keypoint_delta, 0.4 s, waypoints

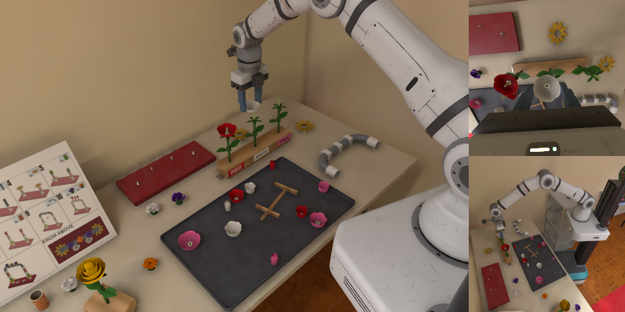R 14 617 1006, 0 100 0, 75 0 66, 54. Base. Camera 1553, -4 63 77, 100 6 0

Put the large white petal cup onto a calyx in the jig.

R494502525503500504496500498 B500500500
